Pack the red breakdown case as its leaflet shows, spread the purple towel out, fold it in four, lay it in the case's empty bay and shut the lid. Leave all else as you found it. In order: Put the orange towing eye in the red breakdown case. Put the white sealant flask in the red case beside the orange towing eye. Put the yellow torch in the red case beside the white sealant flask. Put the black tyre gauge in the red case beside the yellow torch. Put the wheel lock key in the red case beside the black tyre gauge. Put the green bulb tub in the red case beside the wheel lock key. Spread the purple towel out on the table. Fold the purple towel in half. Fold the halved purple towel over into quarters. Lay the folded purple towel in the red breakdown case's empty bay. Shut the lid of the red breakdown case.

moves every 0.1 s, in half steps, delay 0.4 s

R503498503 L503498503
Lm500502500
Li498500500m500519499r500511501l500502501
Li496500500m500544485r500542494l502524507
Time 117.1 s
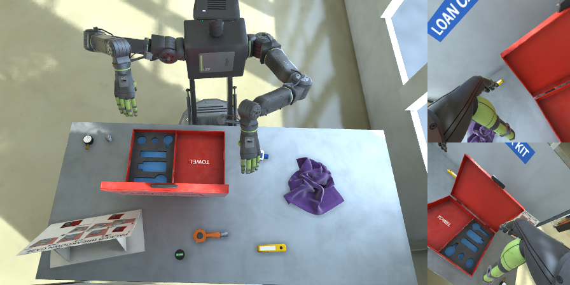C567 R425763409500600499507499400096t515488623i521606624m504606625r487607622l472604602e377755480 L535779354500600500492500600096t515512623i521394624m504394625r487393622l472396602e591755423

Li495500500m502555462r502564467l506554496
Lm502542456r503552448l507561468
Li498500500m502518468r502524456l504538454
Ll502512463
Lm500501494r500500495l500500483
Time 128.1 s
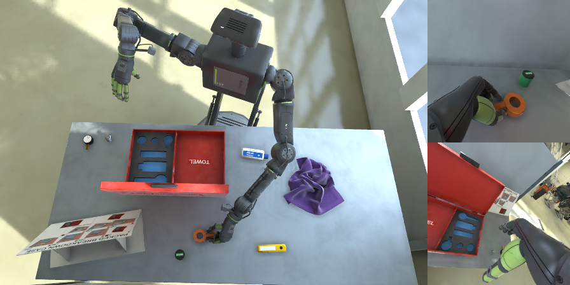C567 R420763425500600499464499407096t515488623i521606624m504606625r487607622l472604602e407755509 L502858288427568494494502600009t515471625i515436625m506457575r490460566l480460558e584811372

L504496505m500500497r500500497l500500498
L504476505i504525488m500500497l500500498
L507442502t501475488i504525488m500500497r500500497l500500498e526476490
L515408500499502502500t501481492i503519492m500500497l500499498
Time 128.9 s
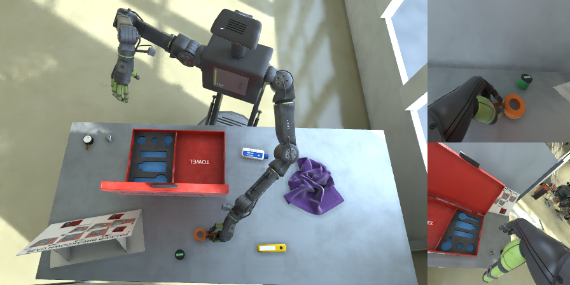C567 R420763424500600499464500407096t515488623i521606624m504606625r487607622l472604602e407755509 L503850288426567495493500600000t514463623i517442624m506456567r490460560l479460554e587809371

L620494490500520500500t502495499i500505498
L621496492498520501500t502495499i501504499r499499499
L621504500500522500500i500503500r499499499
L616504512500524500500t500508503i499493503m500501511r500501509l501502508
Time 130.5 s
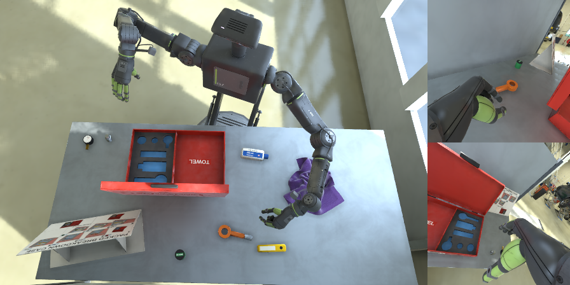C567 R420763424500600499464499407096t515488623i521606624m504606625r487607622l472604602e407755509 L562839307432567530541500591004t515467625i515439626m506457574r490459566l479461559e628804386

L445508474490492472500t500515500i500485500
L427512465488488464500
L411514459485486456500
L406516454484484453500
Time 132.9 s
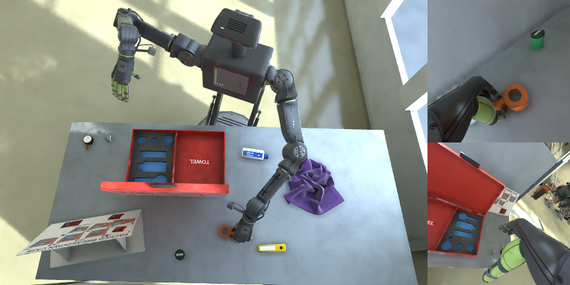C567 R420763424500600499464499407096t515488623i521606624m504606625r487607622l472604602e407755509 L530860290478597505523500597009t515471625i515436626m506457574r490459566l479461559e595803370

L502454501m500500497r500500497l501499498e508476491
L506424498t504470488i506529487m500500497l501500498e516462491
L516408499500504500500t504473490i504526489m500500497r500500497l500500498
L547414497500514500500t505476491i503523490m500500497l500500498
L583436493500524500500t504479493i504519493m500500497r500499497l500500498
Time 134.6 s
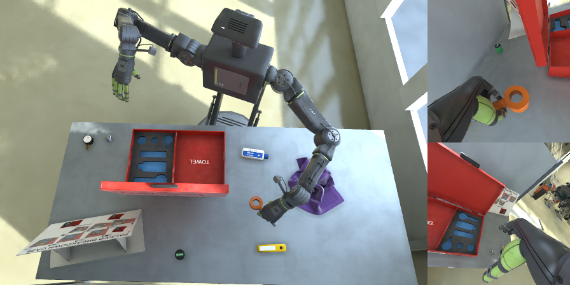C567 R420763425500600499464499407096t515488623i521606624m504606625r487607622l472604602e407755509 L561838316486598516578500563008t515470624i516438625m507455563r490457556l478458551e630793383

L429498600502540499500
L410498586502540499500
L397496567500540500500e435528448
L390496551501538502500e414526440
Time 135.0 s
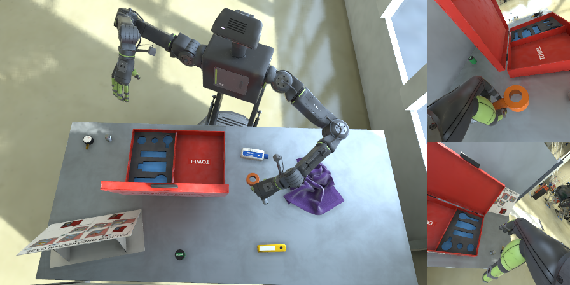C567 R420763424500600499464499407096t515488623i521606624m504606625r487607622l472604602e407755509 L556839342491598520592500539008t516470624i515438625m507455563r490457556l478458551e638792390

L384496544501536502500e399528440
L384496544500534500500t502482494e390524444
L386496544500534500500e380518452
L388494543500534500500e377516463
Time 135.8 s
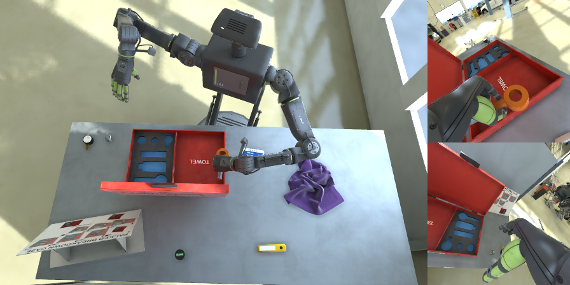C567 R420763424500600499464499407096t515488623i521606624m504606625r487607622l472604602e407755509 L513839371504597522598500482008t516470624i515438625m507455563r490457556l478458551e606802372

L478556511501508502500
L497544503
L504522501
hold
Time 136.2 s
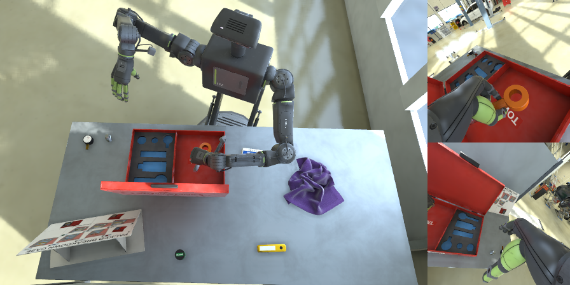C567 R419763425500600499464499407096t515488623i521606624m504606625r487607622l472604602e407755509 L490843380510597520591499459008t516469624i515438625m507455563r490457556l478458551e580804369

hold
hold
L502504499
L502512499t501482494
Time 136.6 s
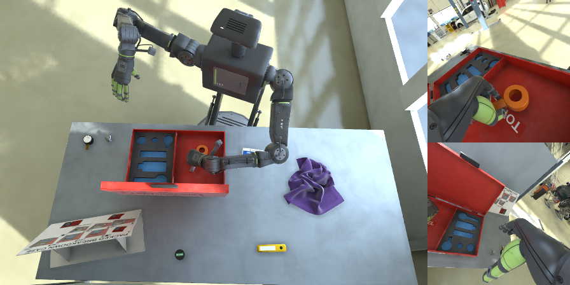C567 R420763424500600499464499407096t515488623i521606624m504606625r487607622l472604602e407754509 L487853381510597520590500456008t516470624i515438625m507455563r490457556l478458551e576810371

L502516501
L502518501t500487496i502513496
Lt501495499i501504499
L502500501t501501500i500499500
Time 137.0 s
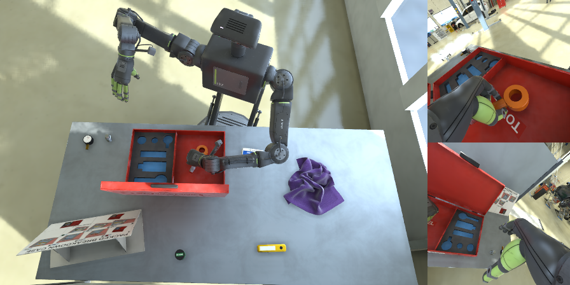C567 R420763425500600499464499407096t515488623i521606624m504606625r487607622l472604602e407755509 L487854381510597520590500456008t516470624i515438625m507455563r490457556l478458551e576810371

Lt501503500i500497500
Lt501505500i500496500
L502498501t500509500i500490500m500501505r500502504l501502502
Lt499507500i499492500m500501506r500501504l501503503
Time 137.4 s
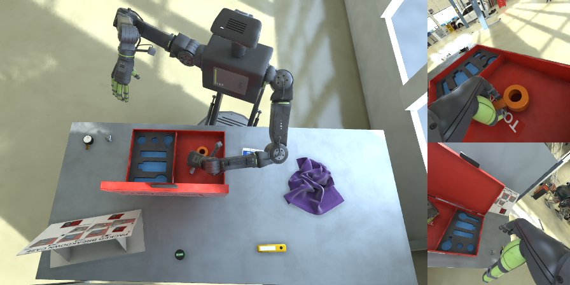C567 R420763424500600499464499407096t515488623i521606624m504606625r487607622l472604602e407755509 L487858381510597520590500456009t515470624i515438626m507455563r490457556l478458551e576812372

Lt499504500i500495500m500500506r500502507l500502505
Lm499500506
Li500501500m499500505r500500504l500500502
Lr500500502l501500502
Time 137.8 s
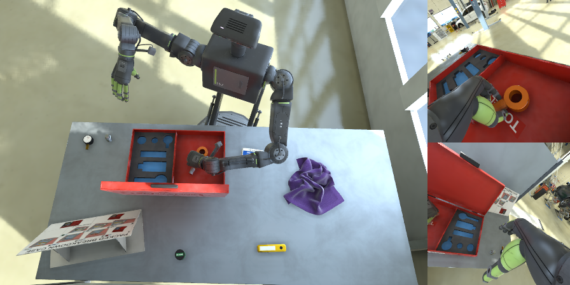C567 R420763425500600499464499407096t515488623i521606624m504606625r487607622l472604602e407755509 L487857381510597520590500456016t516475624i515432626m507456564r490458556l478459551e576812372

Lm500500502r500500502
Lr500500502l501500502
Lr500500502l500500502
hold
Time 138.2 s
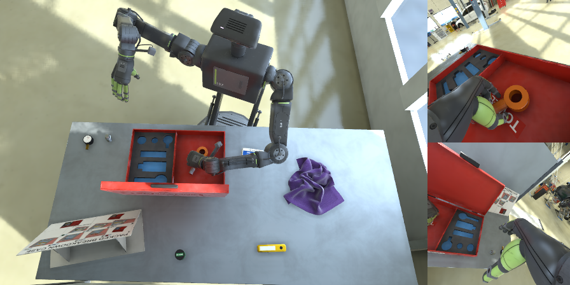C567 R420763424500600499464499407096t515488623i521606624m504606625r487607622l472604602e407755509 L487858381510597520590500456023t515479624i515427626m506456572r490460563l478461556e576812372

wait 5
L504478501
L504456501
L502438501
L507428502500502500500t500505500i500495500
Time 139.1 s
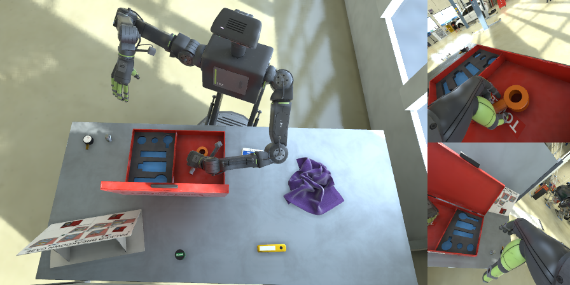C567 R420763425500600499464499407096t515488623i521606624m504606625r487607622l472604602e407755509 L487858381510597520590500456022t515479624i515428626m506457574r490459566l478461559e576812372

L526428505498512501500t500517500i500483500e512462484
L550436508497526505500t500518500i500482500
L584460511498542507500
L611484516496554509500
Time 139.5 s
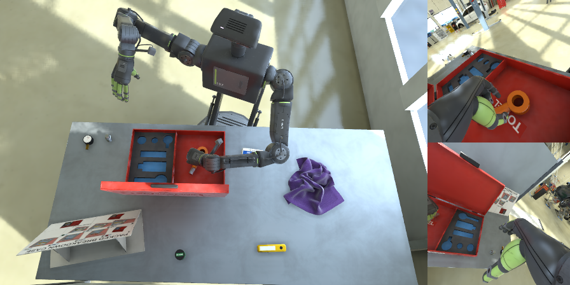C567 R420763424500600499464499407096t515488623i521606624m504606625r487607622l472604602e407755509 L487848381510597520590500456022t515479624i515427626m506457574r490459566l478461559e577808371

L624494518497560511500
L628498519497564511500
L628500517496564509500e573494514
L626500518496564509500e573488516
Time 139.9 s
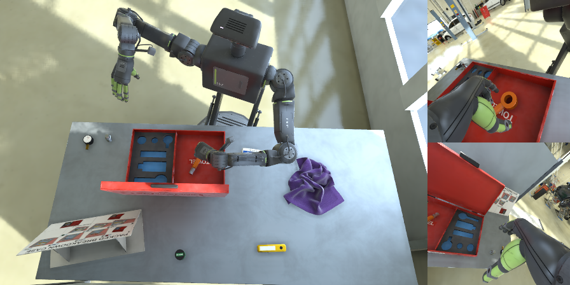C567 R420763425500600499464499407096t515488623i521606624m504606625r487607622l472604602e407755509 L501837382510598515577502436049t515497625i515409626m506456574r490459566l478461559e583803368

L628500517496564509500
L626504518496564509500
L618512518498558509500e573478529
L602524514498550507500e567472529
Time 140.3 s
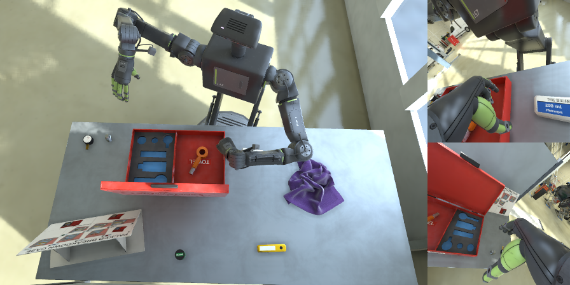C567 R420763424500600499464499407096t515488623i521606624m504606625r487607622l472604602e407755509 L528836385507599508539505408051t515498624i515409626m506456574r490459566l478461559e600803371

L563534509499530502500e537490520
L522540504500512500500e514508511
L502528501
hold
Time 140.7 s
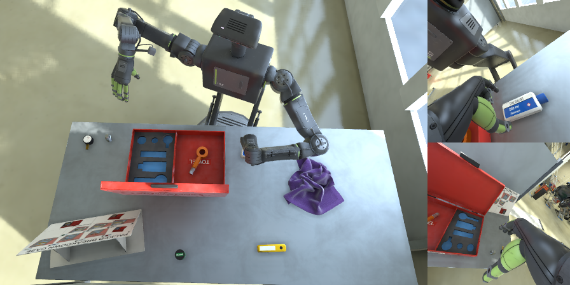C567 R420763424500600499464499407096t515488623i521606624m504606625r487607622l472604602e407755509 L554838388501600503495503400051t515498624i515409626m506456574r490459566l478461559e617799376

hold
hold
hold
Ri499500500m500493500r500499500 L502498499
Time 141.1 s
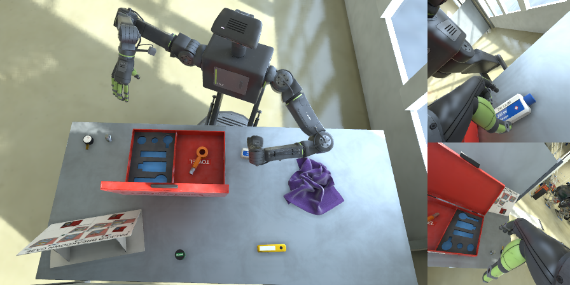C567 R420763424500600499464499407096t515488623i521606624m504606625r487607622l472604602e407755509 L559845389501600503485503401051t515498624i515409626m506456574r490459566l478461559e623799379

Ri497500500m500467494r500480501l501492504
Ri495500500m501444473r501448487l503463506
Ri495500500m502449457r502437457l507439486
Rm501472460r502457447l506446460
Rm501492478r502485460l505473455
Rm501498493r501499486l501496473
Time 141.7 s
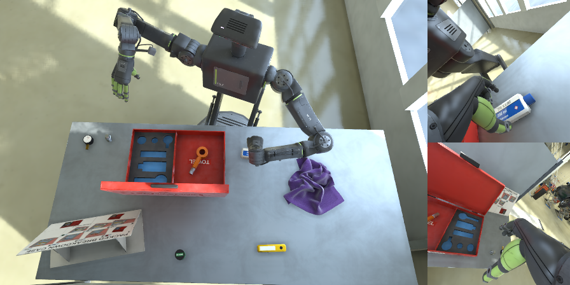C567 R420763425500600499464499407092t515488623i519606624m504584623r487594623l472599605e407755509 L559845389501600503485503401051t515498624i515409626m506456574r490459566l478461559e623799379

Rm500499494r500500498l500500491
Rr500500498
Rm500500497l500500498
hold
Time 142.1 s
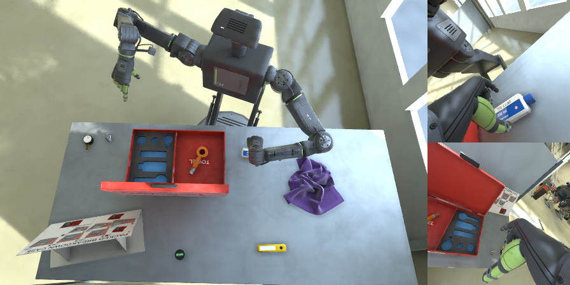C567 R420763425500600499464499407072t515488623i515605624m506544579r490540570l479538567e407755509 L559845389501600503485503401051t515498624i515409626m506456574r490459566l478461559e623799379

R506500498499500496500r500500498l500500498
R515504494496500487500l500500498
R528508488493500477500
R539510483490500465500
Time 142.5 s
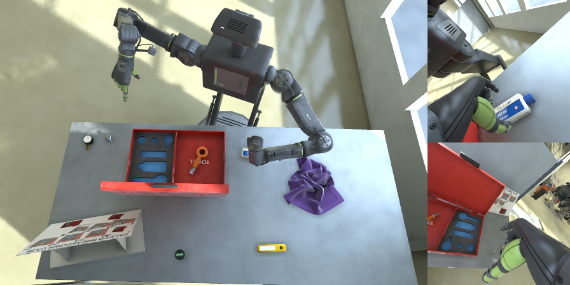C567 R420763425500600499464499407072t515488623i515605624m506543574r490540567l479539562e407755509 L559845389501600503485503401051t515498624i515409626m506456574r490459566l478461559e623799379

R550510477489500453500e494524502
R561504474488500443500e494526502
R569494474486502431500e493536496
R575484472489506418500e491546496
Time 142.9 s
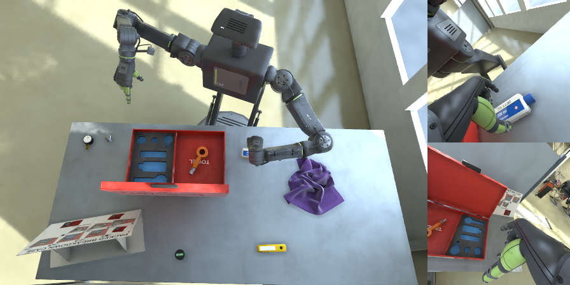C567 R425764422513599496464500407072t515488623i515605624m506544574r490540566l478539560e406756509 L559845389501600503485503401051t515498624i515409626m506456574r490459566l478461559e623799379

R577468471493508404500e491548490
R571450471499508394500e491550490
R556436471504508384500e493556490
R535424471511508374500e493564481
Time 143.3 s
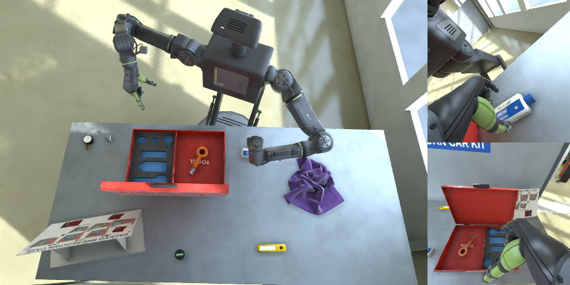C567 R440764416556581486465508407072t515488623i515605624m506544574r490540566l478539560e405763509 L559845389501600503485503401051t515498624i515409626m506456574r490459566l478461559e623799379

R508418469521506365500e494570481
R481422462532502359500e497566474
R453440451542498357500
R432466438549494353500
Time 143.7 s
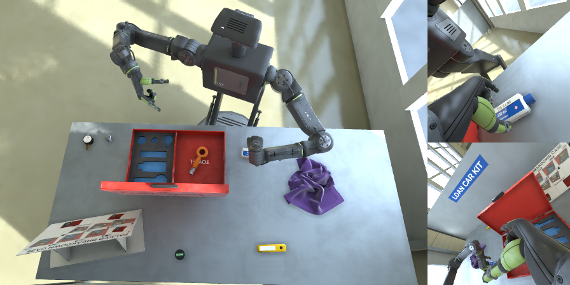C567 R455750409597514480477533409072t515488623i515605624m506544574r490540566l478539560e403773507 L559845389501600503485503401051t515498624i515409626m506456574r490459566l478461559e623799379

R422504425557490352500
R423544414564486354500
R440584409569482357500
R469618409573478362500
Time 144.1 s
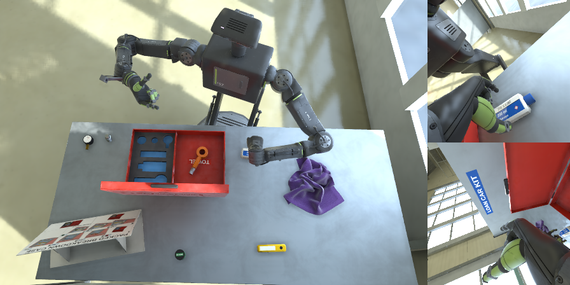C567 R446732399560426470528555421072t515488623i515605624m506544574r490540566l478539560e402787501 L559845389501600503485503401051t515498624i515409626m506456574r490459566l478461559e623799379

R502646414577476370500
R537662427579476377500e515546452
R570664448580476389500e519546451
R597656470582474401500
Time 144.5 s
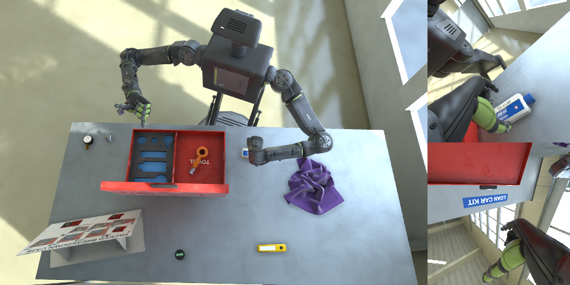C567 R427745378475431432584520449072t515488623i515605624m506544574r490540566l478539560e404800492 L559845389501600503485503401051t515498624i515409626m506456574r490459566l478461559e623799379

R614642492579476413500
R620622513576478426500
R621604530572478440500
R611582539565480450500
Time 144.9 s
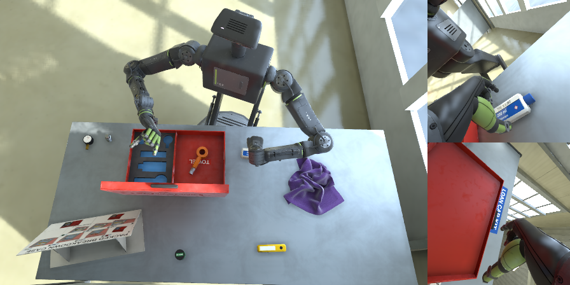C567 R437785362462515408584464460072t515488623i515605624m506544574r490540566l478539560e407811482 L559845389501600503485503401051t515498624i515409626m506456574r490459566l478461559e623799379

R596562543557482461500
R582546545551484468500e511504472
R568534541543486477500e507500475
R552524535533488484500
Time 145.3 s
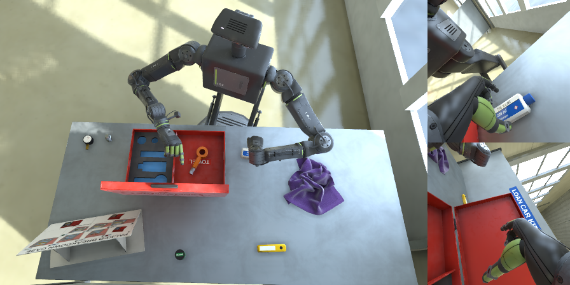C567 R464813366500572431567449447072t515488623i515605624m506544574r490540566l478539560e411817472 L559845389501600503485503401051t515498624i515409626m506456574r490459566l478461559e623799379

R534514525522492489500
R519506515510496493500
R507500508503498497500
hold
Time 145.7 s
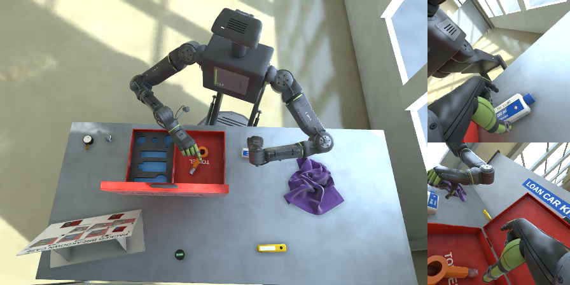C567 R483824376525589462563455436072t515488623i515605624m506544574r490540566l478539560e414819466 L559845389501600503485503401051t515498624i515409626m506456574r490459566l478461559e623799379

hold
hold
hold
hold
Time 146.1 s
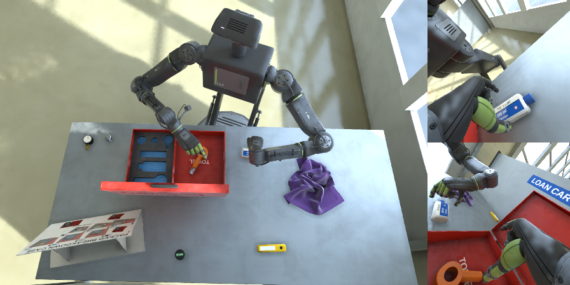C567 R487825379530591470563458435072t515488623i515605624m506544574r490540566l478539560e415820465 L559845389501600503485503401051t515498624i515409626m506456574r490459566l478461559e623799379

hold
R499496502
hold
hold
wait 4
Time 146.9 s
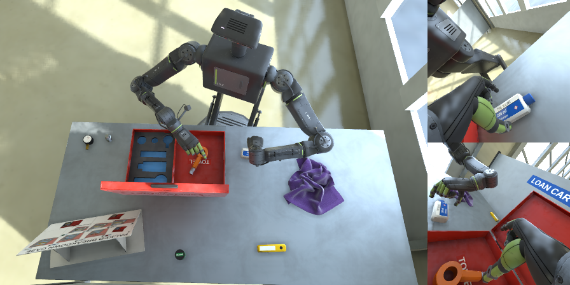C567 R486825379529591469563458435072t515488623i515605624m506544574r490540566l478539560e415820465 L559845389501600503485503401051t515498624i515409626m506456574r490459566l478461559e623799379

R503512503504494507500t500503501i500494501
R506528505510486514500t500512502i500483502
R507546504514478521500t500511501i500483501
R510564505519470528500t500513500i500487500
R510572505522466531500t500509500i500489500
R510570505521468529500t500511500i500489500
R508556506514478521500t500513500i500495500
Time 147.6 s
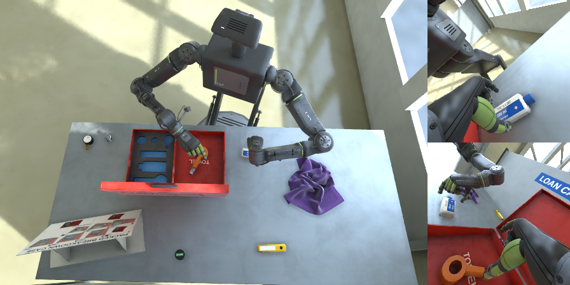C567 R487830380525594476570465437059t515495625i515594625m506544574r490540566l478539560e415819463 L559845389501600503485503401051t515498624i515409626m506456574r490459566l478461559e623799379

R506538505507488510500i500496500
R501518504t500501500i500495500r500501500
Rt500510499i501483498m500500498r500501498l501501498
Rt500502500i500497500m500500499r500501500l501500500
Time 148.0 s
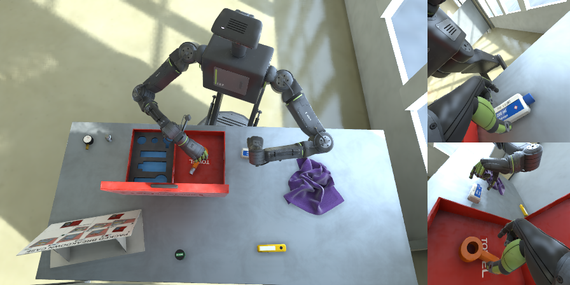C567 R488846381508600496588491453038t515508625i515579625m506544574r490540566l478539560e419819452 L559845389501600503485503401051t515498624i515409626m506456574r490459566l478461559e623799379

Rt501517497i501489497m500500498r500500499l500500498
R498500501t499500500i499507501m500500501r500500501l500500501
R493514504
R487528506501502502500t499494501
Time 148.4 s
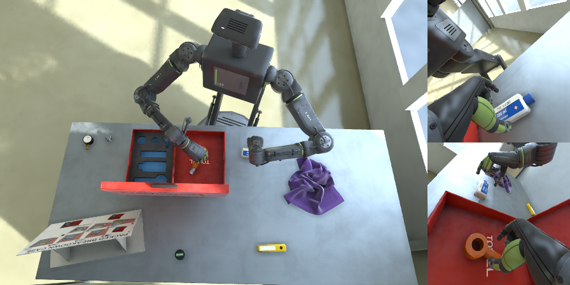C567 R488849382505600498590495456023t515518624i516568625m506544573r490540565l479539559e421819450 L559845389501600503485503401051t515498624i515409626m506456574r490459566l478461559e623799379

R491534505r500500501
R497532503t500506500i500494500
R499520502t500513500i500488500
Ri500487500
